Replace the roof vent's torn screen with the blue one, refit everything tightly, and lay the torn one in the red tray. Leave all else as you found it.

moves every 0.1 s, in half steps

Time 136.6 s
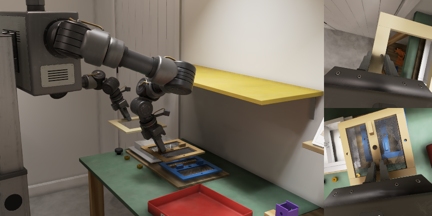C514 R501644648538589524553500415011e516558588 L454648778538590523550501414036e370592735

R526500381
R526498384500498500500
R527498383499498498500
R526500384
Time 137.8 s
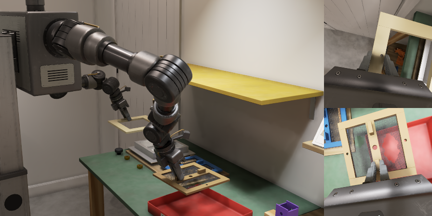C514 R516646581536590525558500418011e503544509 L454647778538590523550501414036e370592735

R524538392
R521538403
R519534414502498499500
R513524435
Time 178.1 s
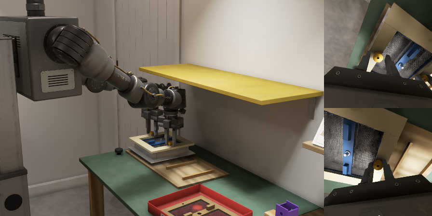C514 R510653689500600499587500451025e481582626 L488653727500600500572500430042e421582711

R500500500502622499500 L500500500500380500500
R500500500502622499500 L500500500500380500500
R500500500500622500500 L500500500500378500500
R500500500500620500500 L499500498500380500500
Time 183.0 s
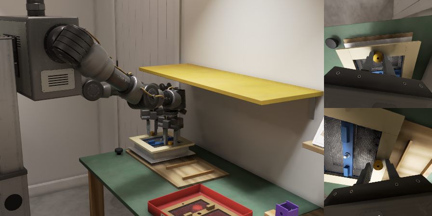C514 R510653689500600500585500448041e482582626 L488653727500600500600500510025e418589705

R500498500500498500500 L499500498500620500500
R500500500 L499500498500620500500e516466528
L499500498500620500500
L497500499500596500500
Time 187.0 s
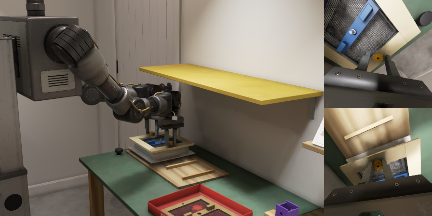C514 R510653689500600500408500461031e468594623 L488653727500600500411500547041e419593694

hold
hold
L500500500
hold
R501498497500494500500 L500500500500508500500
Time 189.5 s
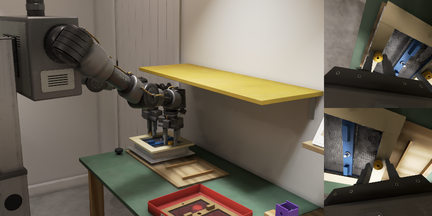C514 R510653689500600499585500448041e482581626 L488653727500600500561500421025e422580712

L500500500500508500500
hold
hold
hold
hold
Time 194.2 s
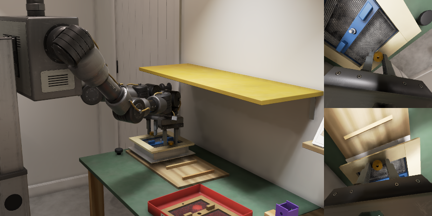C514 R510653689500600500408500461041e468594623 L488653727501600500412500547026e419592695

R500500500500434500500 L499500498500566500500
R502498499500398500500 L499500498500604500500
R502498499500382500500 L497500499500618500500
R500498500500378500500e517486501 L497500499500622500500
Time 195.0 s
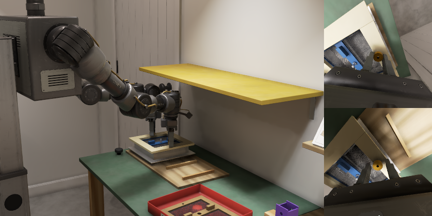C514 R510653689500600500518500402041e475589624 L488653727500600499526501597026e416593699

R498500501498378501500 L497500502500624500500e501494516
R500498500498380501500 L498500504500622500500
R500498500501380502500 L498500504500624500500
R500498500501404502500 L498500504502622499500
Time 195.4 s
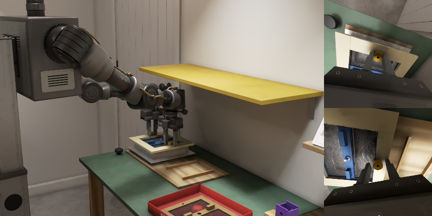C514 R510653689500600499577499437041e482581626 L488653726500600499582501557026e417591702

R500500500501446502500 L499500506502622499500
R500500500500482500500 L500500504500622500500
L500500504500624500500
L499500503500622500500
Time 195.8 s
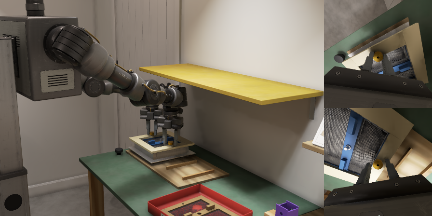C514 R510653689500600500594500467041e484579626 L488653727500600500598500480025e419585708

R501502502 L499500503500622500500e514464526
Re496504500 L499500503500598500500
L501500502500556500500
hold
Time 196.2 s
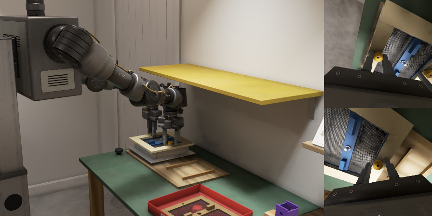C514 R510653689500600500594500466041e483579626 L488653727499600500560500420025e422580712

hold
hold
R500500500498500501460 L501500502500500500516
hold
R500500500500500500500
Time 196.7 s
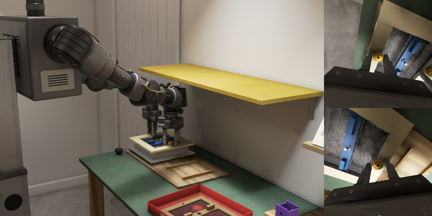C514 R510653689500600499594500466033e483579627 L488653727499600500559500419038e422580712

hold
R500500500
hold
R500500500500522500500 L501498497500476500500
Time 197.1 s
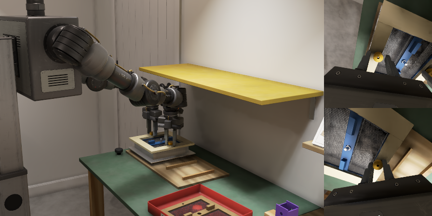C514 R510653689500600499594500466025e483579627 L488653727499600500559500419041e422579712

R500500500500562500500 L502500499500434500500
R500500500500596500500 L500500500500398500500
R500500500500610500500e469540489 L500500500502382499500
R500500500500614500500 L499500498500378500500
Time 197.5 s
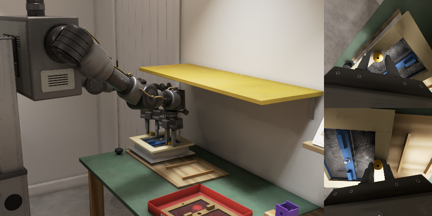C514 R510653689499600500565500424025e480584625 L488653727500600500592500462041e420584709

R500500500500614500500 L499500498500378500500
R500500500500612500500 L500500500500378500500
R500500500500610500500 L500500500501380502500
R499500498500612500500 L500500500501380502500
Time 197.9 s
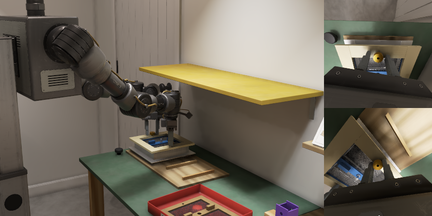C514 R510653689499600500497500400025e474590624 L488653727500600499592501540041e417590704

R499500498500614500500 L502498499502380499500
R501500497500612500500 L499500498502380499500
R499500498500612500500 L499498498502380499500
R499500498500612500500 L499500498500380500500
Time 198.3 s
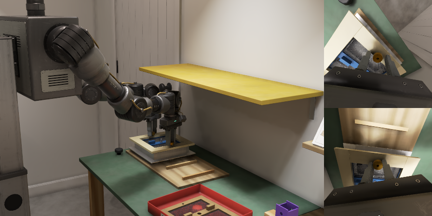C514 R510653689499600501436500423025e470593623 L488653727500600499543500590041e416594699

R499500498500612500500 L500500500500380500500
R499500498498590501500 L500500500500378500500
R499500498498550501500 L499500498500380500500
L499498498500382500500
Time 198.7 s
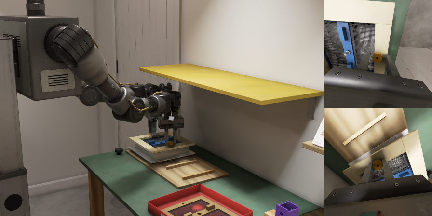C514 R511653689500600501402500480025e468594624 L488653727501600500456501590041e417594696

L500500500500380500500
L500498500501404502500
L500500500501446502500
L500498500
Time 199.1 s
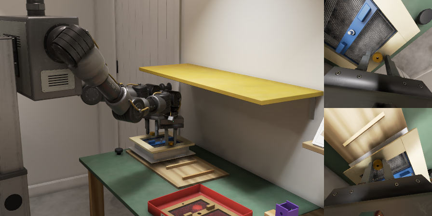C514 R511653689500600501402500481025e468594624 L488653727500600500412500547041e419592695

hold
hold
R498500497500498500516 L500500500500502500460
hold
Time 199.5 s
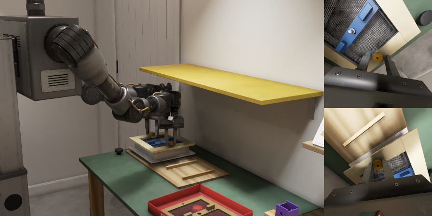C514 R510653689500600501402500481026e468594624 L488653727500600500412500547037e419592695

hold
hold
hold
hold
R500500500500478500500 L497498499500524500500
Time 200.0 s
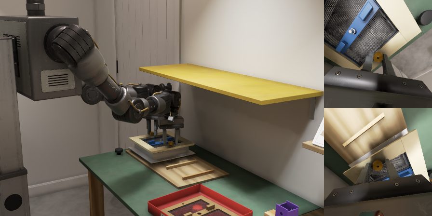C514 R510653689500600501402500480041e467594623 L488653727500600500412500547026e419592695

R500500500500438500500 L497500499500566500500
R500498500500404500500 L497500499500602500500
R498498501500388500500 L497500499500620500500
R498500501500388500500 L497500499500624500500
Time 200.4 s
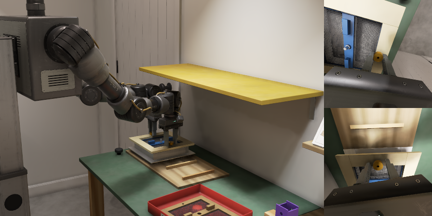C514 R510653689500600500431500427041e470593623 L488653727500600500458500591026e417594696

R498500501500388500500e515490502 L497500499500624500500
R499498498500388500500 L498500501500622500500
R499498498500388500500 L498500501500622500500
R501500497500388500500 L497500502500622500500
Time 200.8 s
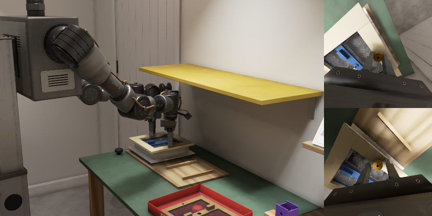C514 R510653689500600500498500400041e473591623 L488653727500600500535500594026e416594699

R501500502500388500500 L497500502500624500500
R500500500501388502500 L497500502500624500500e505488518
R498498501501390502500 L498500504500624500500
R500498500498388501500 L498500504500622500500
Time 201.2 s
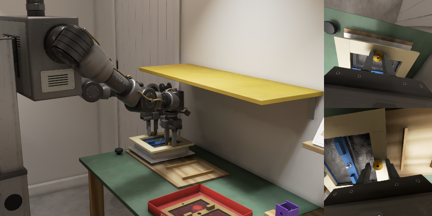C514 R510653689500600500566500425041e479585625 L488653726500600499592500539026e417591702

R500500500498390501500e526462512 L498500504500622500500
R500500500500410500500 L499500503500622500500
R498500501501450502500 L499500503500624500500
R501498502 L499500503500624500500e515462531
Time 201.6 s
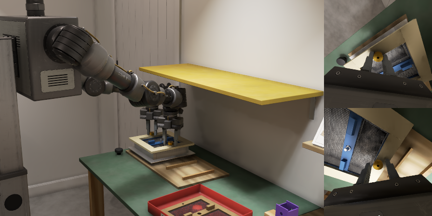C514 R510653689500600500594500466041e483580626 L488653727500600500592500462026e419585708

L499500503502624499500
R500502500500500500500 L499500503502600499500
L501500502500556500500
L501500502500520500500
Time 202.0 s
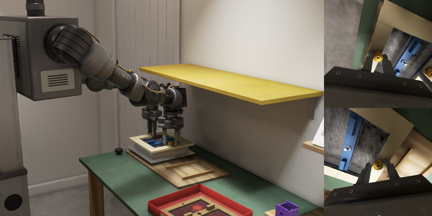C514 R510653689500600500594500467041e483579626 L488653727500600500559500420026e422580712

hold
hold
R500500500500500500460 L501498502500500500516
R500500500500500500460
R500500500500500500460
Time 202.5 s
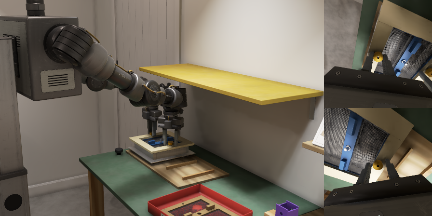C514 R510653689500600500594500467037e483579626 L488653727499600500559500419031e422579712

R500500500500500500463 L501500502
hold
hold
R500500500500508500500 L500500500500494500500
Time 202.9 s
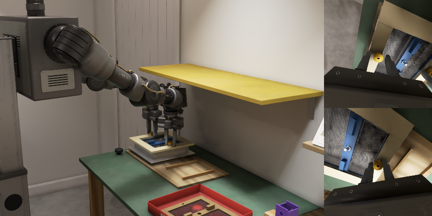C514 R510653689500600500594500467025e483579626 L488653727500600500559500419042e422579713

R500500500500546500500 L502500499500456500500
R500500500500586500500 L501500497500414500500
R500500500500614500500 L501500497500386500500e482542471
R500500500500622500500 L500498500500380500500
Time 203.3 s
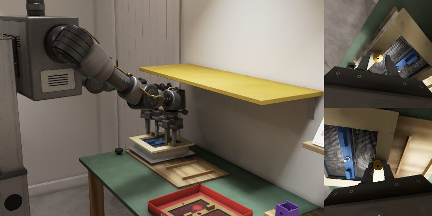C514 R510653689500600500570500429025e481583625 L488653727500600499588500453042e420583710

R500500500500622500500 L498500501500378500500
R500500500500622500500e462538493 L500500500503378501500
R500500500500622500500 L499500498501378502500
R499500498500622500500 L499500498500380500500
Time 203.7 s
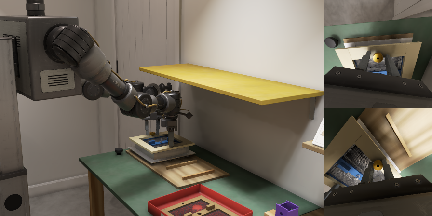C514 R510653689500600500507500400025e474590624 L488653727500600500598500522042e417590704

R499500498500622500500 L500500500500380500500
R497500499500620500500 L499500498500380500500
R497500499500622500500 L502498499503380501500
R497500499500614500500 L499500498503378501500
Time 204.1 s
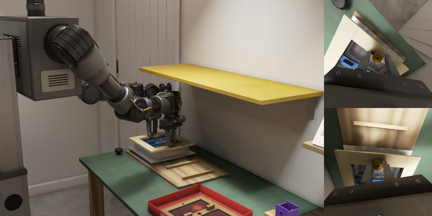C514 R511653689500600501426500433025e470594623 L488653727500600499544501590042e416594699

R497500499500578500500 L500498500500380500500
L500498500500380500500
L500500500500380500500
L499500498500378500500
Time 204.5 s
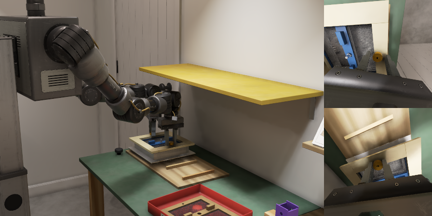C514 R511653689500600501408500462025e468594623 L488653727500600499466501594042e417594697

L499500498500380500500
L500498500500388500500
L500498500501424502500
L500498500501466502500
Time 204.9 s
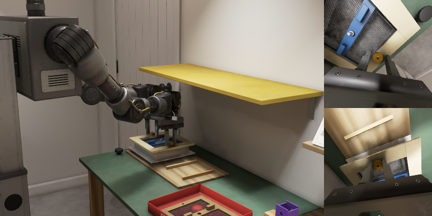C514 R511653689500600501408500462025e468594623 L488653727501600499415501553042e419592694

hold
L498500501502500499500
hold
L497500499
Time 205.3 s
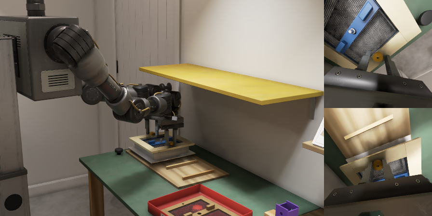C514 R511653689500600501408500462025e468594623 L488653727500600500411500547042e419592694

hold
hold
R497500499500498500515 L500498500500500500460
hold
hold
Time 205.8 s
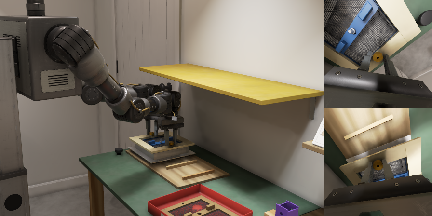C514 R510653689500600501408500462033e468594623 L488653727500600500412500547028e419592694

hold
R500498500
hold
R500498500500476500500 L499500498500524500500
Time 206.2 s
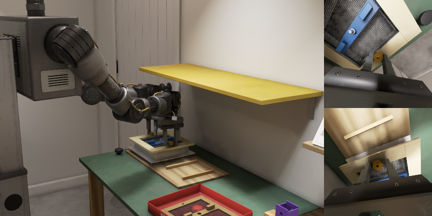C514 R510653689500600501408500461040e468594623 L488653727500600500412500547026e419592694

R500500500500434500500 L500500500500566500500
R500500500500398500500 L499500498500602500500
R499500498500382500500 L497500499500620500500
R500500500500378500500 L498500501500624500500
